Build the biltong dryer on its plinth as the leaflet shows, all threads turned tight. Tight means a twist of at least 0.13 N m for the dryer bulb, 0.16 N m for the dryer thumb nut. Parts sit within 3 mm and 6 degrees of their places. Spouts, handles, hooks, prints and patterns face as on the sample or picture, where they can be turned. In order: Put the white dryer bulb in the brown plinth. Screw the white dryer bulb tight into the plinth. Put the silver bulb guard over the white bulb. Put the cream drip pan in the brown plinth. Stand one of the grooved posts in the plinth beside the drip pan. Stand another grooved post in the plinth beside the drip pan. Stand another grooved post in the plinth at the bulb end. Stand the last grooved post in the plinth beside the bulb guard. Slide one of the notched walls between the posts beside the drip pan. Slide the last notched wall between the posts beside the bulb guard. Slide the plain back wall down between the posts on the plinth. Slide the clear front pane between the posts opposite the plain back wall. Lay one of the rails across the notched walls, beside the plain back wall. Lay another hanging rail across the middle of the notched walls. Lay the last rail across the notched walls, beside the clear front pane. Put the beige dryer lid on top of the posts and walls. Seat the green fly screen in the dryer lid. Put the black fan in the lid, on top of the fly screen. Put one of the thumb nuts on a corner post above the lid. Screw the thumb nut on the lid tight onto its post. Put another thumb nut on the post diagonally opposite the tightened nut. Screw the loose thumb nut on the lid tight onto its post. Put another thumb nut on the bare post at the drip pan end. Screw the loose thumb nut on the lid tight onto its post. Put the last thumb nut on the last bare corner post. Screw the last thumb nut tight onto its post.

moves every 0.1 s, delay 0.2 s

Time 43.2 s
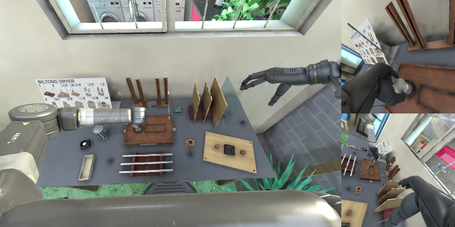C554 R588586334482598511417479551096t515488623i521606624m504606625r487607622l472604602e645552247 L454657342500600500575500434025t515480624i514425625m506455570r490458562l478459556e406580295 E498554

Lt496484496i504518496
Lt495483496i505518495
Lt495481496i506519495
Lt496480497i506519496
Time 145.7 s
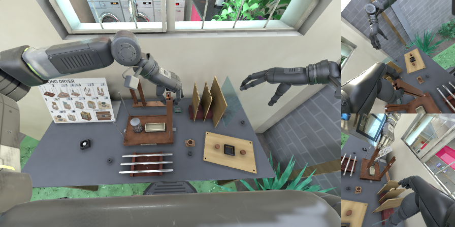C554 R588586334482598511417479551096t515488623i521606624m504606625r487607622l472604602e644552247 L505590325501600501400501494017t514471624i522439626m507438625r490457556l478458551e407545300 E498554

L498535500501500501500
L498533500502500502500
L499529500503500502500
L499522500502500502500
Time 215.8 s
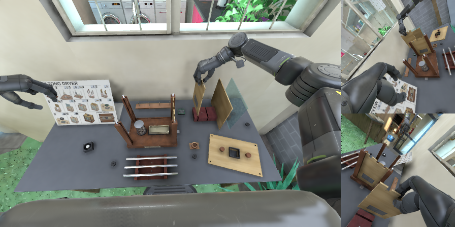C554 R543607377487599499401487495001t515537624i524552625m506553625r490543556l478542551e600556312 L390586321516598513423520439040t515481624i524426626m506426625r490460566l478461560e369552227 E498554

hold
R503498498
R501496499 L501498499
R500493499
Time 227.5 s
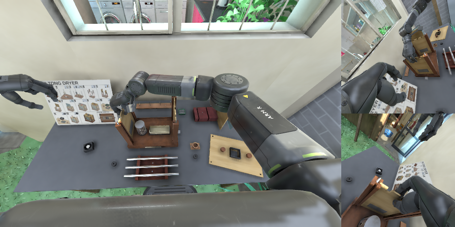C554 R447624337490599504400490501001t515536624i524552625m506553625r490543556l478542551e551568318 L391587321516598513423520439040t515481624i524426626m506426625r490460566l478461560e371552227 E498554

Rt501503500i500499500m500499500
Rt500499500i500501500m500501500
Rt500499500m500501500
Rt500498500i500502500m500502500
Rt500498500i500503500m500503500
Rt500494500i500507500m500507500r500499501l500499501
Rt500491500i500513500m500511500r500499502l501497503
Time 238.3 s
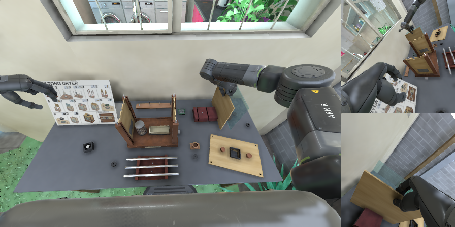C554 R582625375518598501598482506000t515540625i524555626m506555625r490540558l479540553e595558314 L391587321516598513423520439040t515481624i524426626m506426625r490460566l478461560e371552226 E498554

R501476498
R501484499
R501492499r500501499l500501499
R501496500
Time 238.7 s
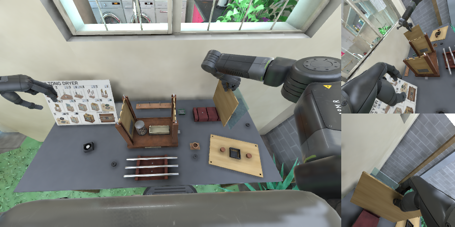C554 R583616375518598501598482506000t515540625i524554626m506555625r490541557l479541552e596553314 L391587321516598513423520439040t515481624i524426626m506426625r490460566l478461560e371552227 E498554

hold
hold
R499498499
R496496499501498500500
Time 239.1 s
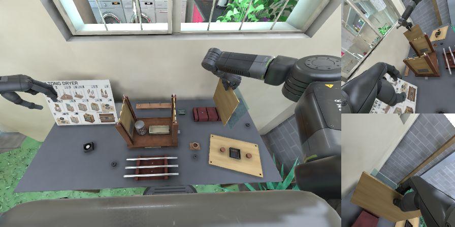C554 R582615375518598501598482506000t515539625i524554626m506555625r490542556l478542551e596552314 L391587321516598513423520439040t515481624i524426626m506426625r490460566l478461560e371552226 E498554

R491492501501496500500
R485489503500493500500
R476484505500490500500
R469480507500487500500
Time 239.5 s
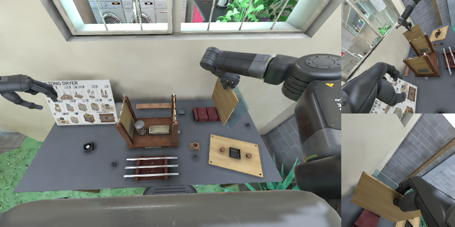C554 R579613376518598502598482510000t515539625i524554626m506555625r490542556l478542551e596551314 L391587321516598513423520439040t515481624i524426626m506426625r490460566l478461560e371552226 E498554

R463475509500484500500e484484505
R459474509500483501500e482482505
R458473509501482501500e481483505
R458473508501482500500
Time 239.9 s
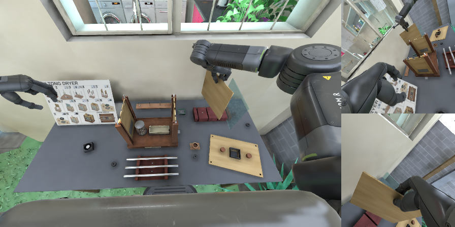C554 R564604379518598506593481531000t515539625i524554626m506555625r490542556l478542551e590547316 L391587321516598513423520439040t515481624i524426626m506426625r490460566l478461560e371552226 E498554

R458471507500482500500
R458472505500482500500
R457472501501481501500
R459472497501482501500e485483500
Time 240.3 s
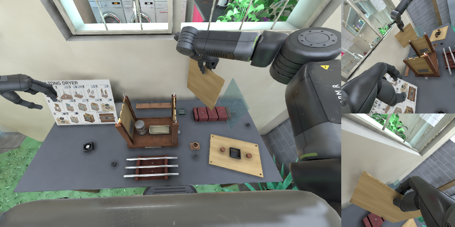C554 R545592383515598510581482555000t515539625i524554626m506555625r490542556l478542551e582540317 L391586321516598513423520439040t515481624i524426626m506426625r490460566l478461560e371552226 E498554

R459471494500482501500e485482499
R460472491500482500500e487484498
R461472488501481500500e489485498
R461471485501481501500e488485498
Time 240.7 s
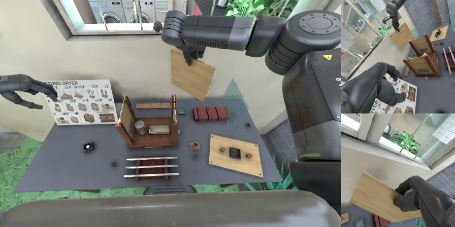C554 R526580381511598514563482575000t515539625i524554626m506556625r490542556l478542551e575533317 L391587321516598513423520439040t515481624i524426626m506426625r490460566l478461560e371552226 E498554

R461472482500482501500e489486497
R462473479500482501500e489485496
R463471476500482501500
R464472475500482500500
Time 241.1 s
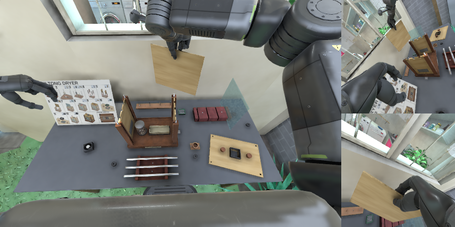C554 R508569375506598518540482590000t515539625i524554626m506556625r490542556l478542551e571527316 L391587321516598513423520439040t515481624i524426626m506426625r490460566l478461560e371552226 E498554

R464473475500482500500
R467475477500484501500
R470478479500485501500
R475485482500487501500e489492497
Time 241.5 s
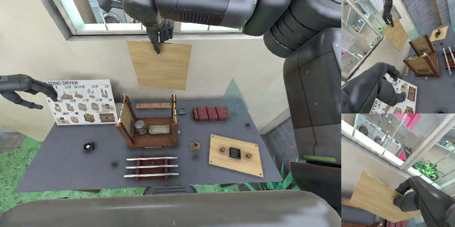C554 R491557364501598519514481597000t515539625i524554626m506556625r490542556l478542551e567521314 L391587321516598513423520439040t515481624i524426626m506426625r490460566l478461560e371552227 E498554

R482499487500491501500e492497499
R489510492500494500500
R495514496
R498512498500499499500
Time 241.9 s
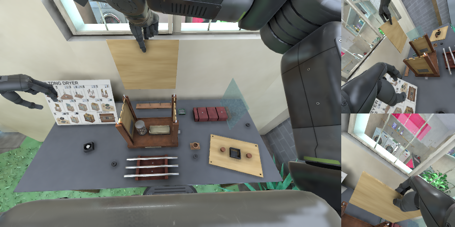C554 R481554357497598518498482598000t515539625i524554626m506556625r490542556l478542551e563518313 L391587321516598513423520439040t515481624i524426626m506426625r490460566l478461560e371552227 E498554

R497509498500499498500
R496505498501500497500
R494502498501500495500
R493501498500500494500
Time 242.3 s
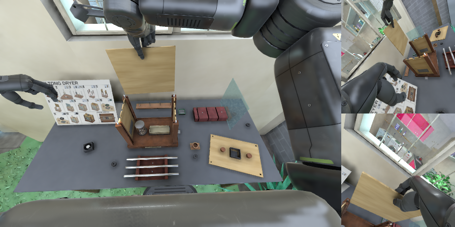C554 R479560356499598518495482598000t515539625i524554626m506556625r490542556l478542551e561521314 L391587321516598513423520439040t515481624i524426626m506426625r490460566l478461560e371552227 E498554

R493501499500500494500
R493501499501500495500
R495500498501500496500
R497500499500500497500
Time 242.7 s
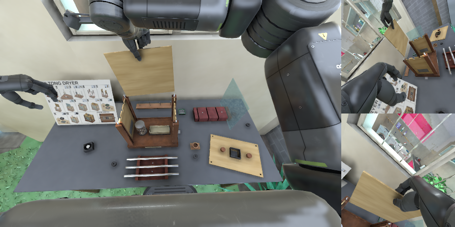C554 R476561356508598519493482598000t515539625i524554626m506556625r490542556l478542551e555520314 L391587321516598513423520439040t515481624i524426626m506426625r490460566l478461560e371552227 E498554

R498500499500500498500
hold
hold
R501498499
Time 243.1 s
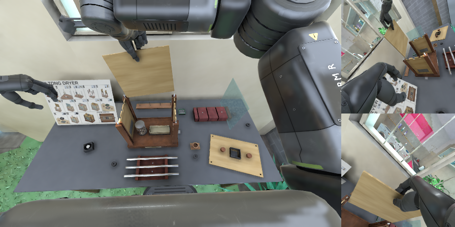C554 R474562356512597519492481598000t515539625i524554626m506556625r490542556l478542551e550520313 L391587321516598513423520439040t515481624i524426626m506426625r490460566l478461560e371552227 E498554

hold
R501498499500500499500
hold
hold
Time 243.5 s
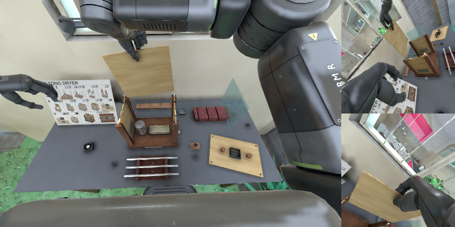C554 R474562356512597520492481598000t515539625i524554626m506556625r490542556l478542551e550520313 L391587321516598513423520439040t515481624i524426626m506426625r490460566l478461560e371552227 E498554

R501499498
R502500498500501500500
R502501498500502500500
R502502498500502500500t501511497m500495497r500501500
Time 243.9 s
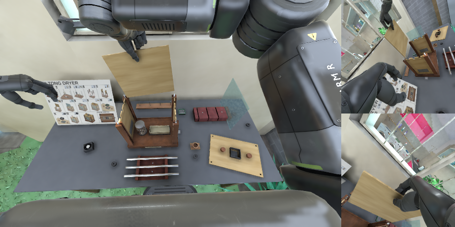C554 R474562356513597519493481598000t515539625i524554626m506556625r490542556l478542551e550520313 L391587321516598513423520439040t515481624i524426626m506426625r490460566l478461560e371552227 E498554

R502503498
R502504498501501500500
R501503499
R500502499
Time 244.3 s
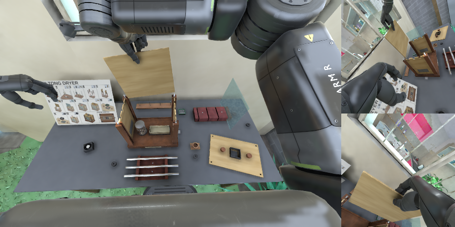C554 R474564356514597519495481598001t515539625i524554626m506556625r490543556l478542551e549521313 L391587321516598513423520439040t515481624i524426626m506426625r490460566l478461560e371552227 E498554

R498500499
R497499499
R497498500500501500500
R498498502
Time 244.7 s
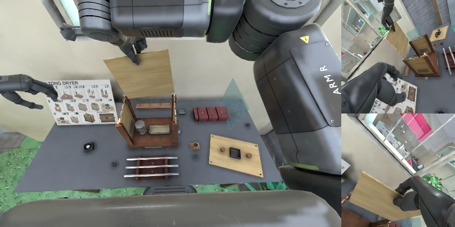C554 R473565355514597520495481598001t515539625i524554626m506556625r490543556l478542551e548521313 L391587321516598513423520439040t515481624i524426626m506426625r490460566l478461560e371552227 E498554

R499499503500501500500
R500499503500501500500
R501498503500501500500
R501498503500501500500
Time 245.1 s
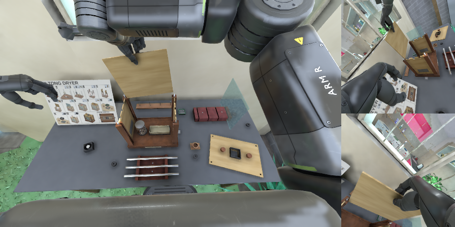C554 R472565357514597519497481598001t515539625i524554626m506556625r490543556l478542551e546522313 L391587321516598513423520439040t515481624i524426626m506426625r490460566l478461560e371552227 E498554

R501499500500501501500
R502500496500500502500
R505501495500499503500
R507502496500499504500e509498501
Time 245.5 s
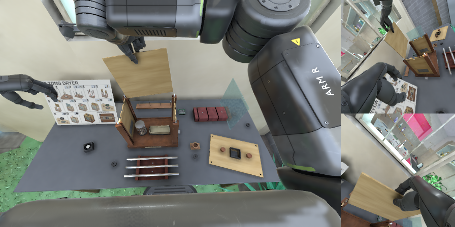C554 R472565358514597519498482598001t515539625i524554626m506556625r490543556l478542551e545522313 L391587321516598513423520439040t515481624i524426626m506426625r490460566l478461560e371552227 E498554

R507502498500499504500
R506501499500500503500
R504501499500500502500
R503500499500500502500
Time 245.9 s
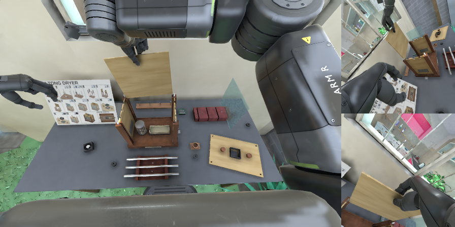C554 R474566357508598519498482598001t515539625i524554626m506556625r490543556l478542551e550522313 L391587321516598513423520439040t515481624i524426626m506426625r490460566l478461560e371552227 E498554

hold
hold
hold
R503499497500501501500
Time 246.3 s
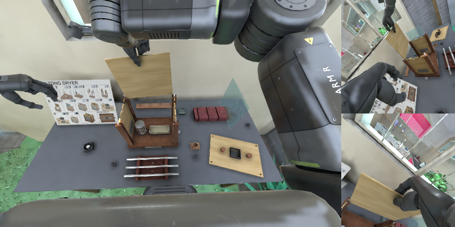C554 R474567357506598518498482598001t515539625i524554626m506556625r490543556l478542551e552523314 L391587321516598513423520439040t515481624i524426626m506426625r490460566l478461560e371552227 E498554

R503500495500502502500
R503500496500502502500
R503499498
R503500499500500501500
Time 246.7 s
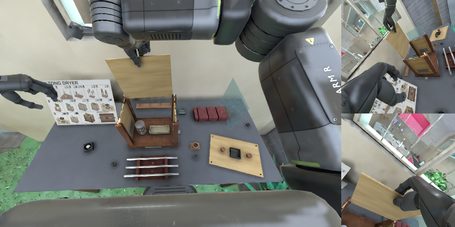C554 R475567356504598518501482598001t515539625i524554626m506556625r490543556l478542551e553523314 L391587321516598513423520439040t515481624i524426626m506426625r490460566l478461560e371552227 E498554

R503501499
R503502500500500501500
R503502500500500502500
R503502499
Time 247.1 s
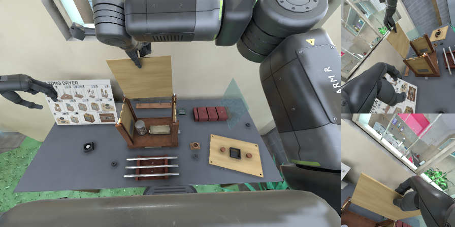C554 R476568356503598518501482598001t515539625i524554626m506556625r490543556l478542551e554523315 L391587321516598513423520439040t515481624i524426626m506426625r490460566l478461560e371552227 E498554

R503502499t502511496i499495498
hold
hold
hold
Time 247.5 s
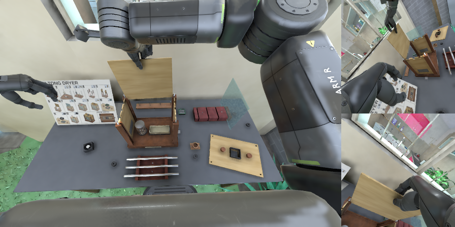C554 R476570356502598518501482598000t515539625i524554626m506556625r490543556l478542551e555524315 L391587321516598513423520439040t515481624i524426626m506426625r490460566l478461560e371552227 E498554

hold
R503502498500500502500
R504506498500500503500
R505510502499500502500
R505512505497500501500
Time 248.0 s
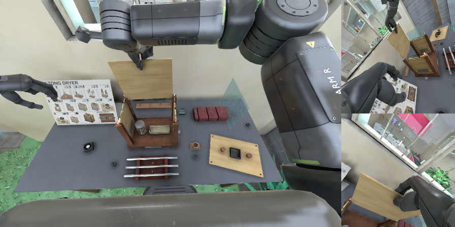C554 R477571356500598518502482598000t515539625i524554626m506556625r490543556l478542551e556525316 L391587321516598513423520439040t515481624i524426626m506426625r490460566l478461560e371552227 E498554

R504514506496501501500
R503515505497501501500
R502521503
R502527500e498512503
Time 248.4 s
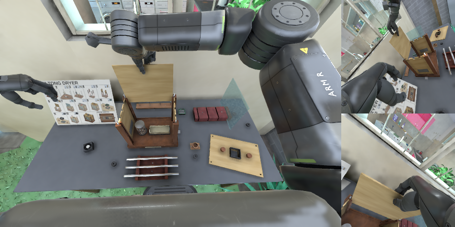C554 R478577358499599513503487599000t515539625i524554626m506556625r490543556l478542551e557529317 L391587321516598513423520439040t515481624i524426626m506426625r490460566l478461560e371552227 E498554

R501529498e497513503
R501529498e497515503
R501530499e496517503
R501531499e497516502
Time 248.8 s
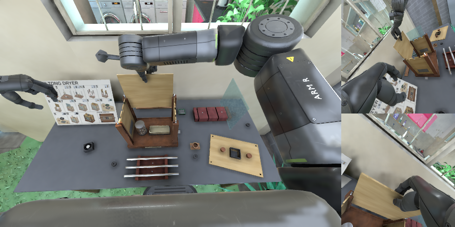C554 R478590358498599513503487599000t515539625i524554626m506556625r490543556l478542551e557535318 L391587321516598513423520439040t515481624i524426626m506426625r490460566l478461560e371552227 E498554

R501530499e496517502
R501530499e495518502
R501529499e495515501
R502530499
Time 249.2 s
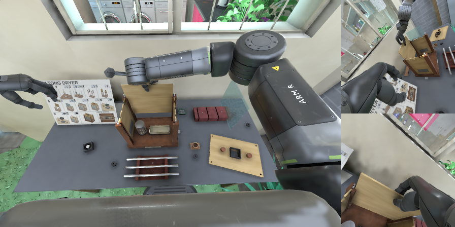C554 R478604358498599513503487599000t515539625i524554626m506556625r490543556l478542551e557542320 L391587321516598513423520439040t515481624i524426626m506426625r490460566l478461560e371552227 E498554

R501528499
R501522500
R501517499
R501512499
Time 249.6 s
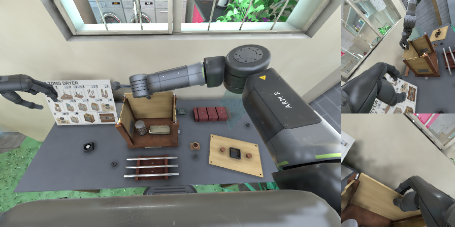C554 R478617358498599513503487599000t515539625i524554626m506556625r490543556l478542551e555550320 L391587321516598513423520439040t515481624i524426626m506426625r490460566l478461560e371552227 E498554

R501507499
R501506499
hold
hold
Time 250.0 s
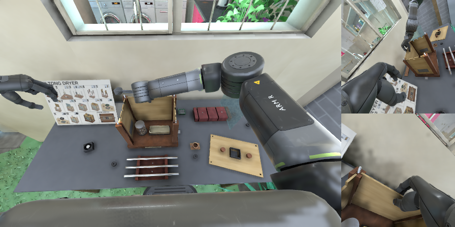C554 R478623358498599513503487599000t515539625i524554626m506556625r490543556l478542551e554554320 L391587321516598513423520439040t515481624i524426626m506426625r490460566l478461560e371552227 E498554

Rt503511496
hold
R501499499t502509497i499496498m500496498
Rt500503499i500499499m500499499
Rt500499500i500501500m500501500
Rt500499500i500501500m500501500
Rt500498500i500502500m500502500
Rt500498500i500503500m500503500
Rt500494500i500506500m500506500r500499501l500499501
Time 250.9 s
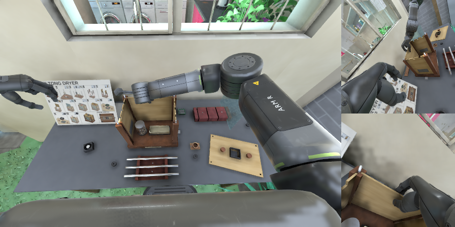C554 R478623359498599513503487599003t515538625i524556626m507557625r490543556l478542551e554555320 L391587321516598513423520439040t515481624i524426626m506426625r490460566l478461560e371552227 E498554

Rt500489500i499510500m500511500r500500503
Ri499509500m500508500r500499504l500499504
Rm500504501r500498507
Rl501499506
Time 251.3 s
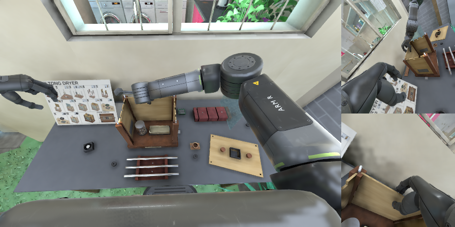C554 R478623359498599513503487599019t515530625i524563625m507566625r490542558l478541552e554555320 L391587321516598513423520439040t515481624i524426626m506426625r490460566l478461560e371552227 E498554

Rr500499504
Rr500500502l500500503
Rr500500502l500500502
hold
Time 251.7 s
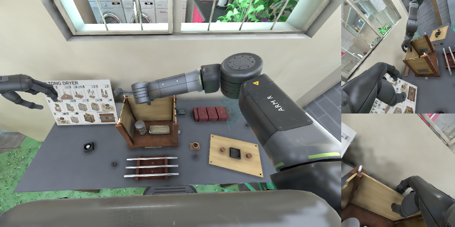C554 R478623359498599513503487599026t515526625i523567626m507567626r490540565l478540558e554555320 L391587321516598513423520439040t515481624i524426626m506426625r490460566l478461560e371552227 E498554

hold
R502492499
R502482499e501486500
R501468499
R501459499500502500500
R503459499499506500500
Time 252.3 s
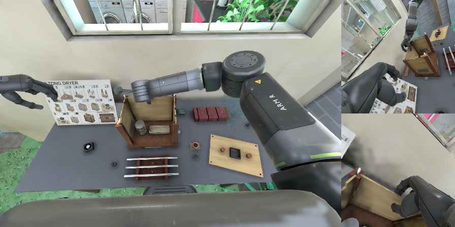C554 R478620358498599513503487599026t515526625i523567626m507567626r490540566l478539559e555553320 L391587321516598513423520439040t515481624i524426626m506426625r490460566l478461560e371552227 E498554

R507463500499510500500e495480498
R519478502500512500500e502487499
R531491503500514500500e513494500
R543500505500515500500e520499501
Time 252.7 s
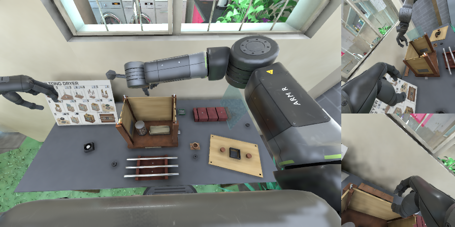C554 R479604359499599512511488599026t515526625i523567626m507567626r490540566l478539559e555543320 L391587321516598513423520439040t515481624i524426626m506426625r490460566l478461560e371552227 E498554

R551504506500516500500e528499500
R554505506500516500500
R554505505500517499500
R553505505499517499500
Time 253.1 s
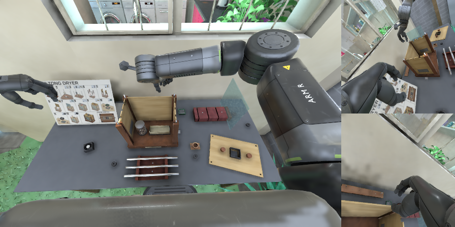C554 R496602361502599512533488594026t515526625i523567626m507567626r490540566l478539559e565541320 L391587321516598513423520439040t515481624i524426626m506426625r490460566l478461560e371552227 E498554

R553505506499517499500e527502496
R554505506500517499500e526501495
R553504506500517500500e526502494
R553505506500517500500e526503493
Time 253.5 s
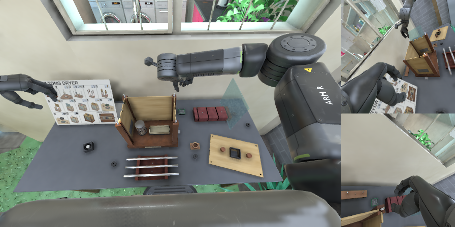C554 R520604365506599511556488582026t515526625i523567626m507567626r490540566l478539559e578543319 L391586321516598513423520439040t515481624i524426626m506426625r490460566l478461560e371552227 E498554

R553505505500516499500e525502492
R553505505500516499500
R554505506500517500500
R554505506500517500500
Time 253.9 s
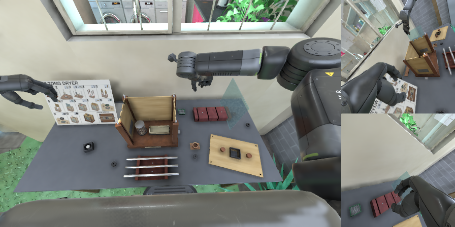C554 R543607368509599509575488565026t515526625i523567626m507567626r490540566l478539559e590544316 L391587321516598513423520439040t515481624i524426626m506426625r490460566l478461560e371552227 E498554

R553504506500517500500e519504491
R554504506500517499500e517501491
R553505506500516499500e515503492
R552505506500516500500e513505493
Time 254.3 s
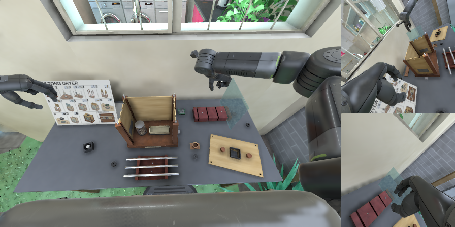C554 R566609371511599506589488544026t515526625i523567626m507567626r490540566l478539559e601546312 L391587321516598513423520439040t515481624i524426626m506426625r490460566l478461560e371552227 E498554

R551505505500516500500e510504495
R544503505500514499500
R535502504500511499500
R526502502500508500500
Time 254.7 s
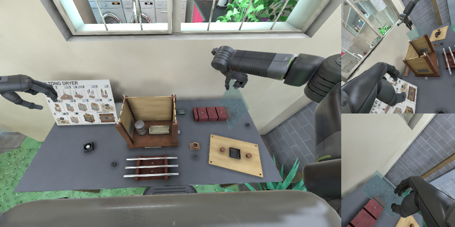C554 R589612374512599503597488521026t515526625i523567626m507567626r490540566l478539559e607548308 L391587321516598513423520439040t515481624i524426626m506426625r490460566l478461560e371552227 E498554

R519502501500506500500
R510500500
hold
R501499499
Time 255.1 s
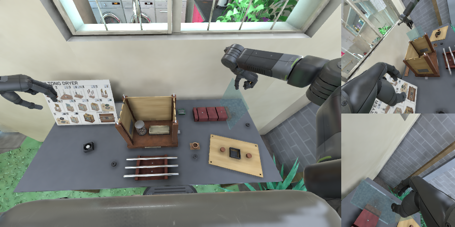C554 R601613376513599501599487507026t515526625i523567626m507567626r490540566l478539559e608550308 L391587321516598513423520439040t515481624i524426626m506426625r490460566l478461560e370552227 E498554

hold
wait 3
R500500500
hold
hold
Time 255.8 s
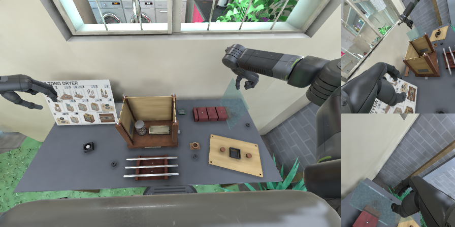C554 R601613376513599501599487507026t515526625i523567626m507567626r490540566l478539559e608550307 L391587321516598513423520439040t515481624i524426626m506426625r490460566l478461560e370552227 E498554

hold
R502504499
R502510499500501500500
R502516499
R501519499
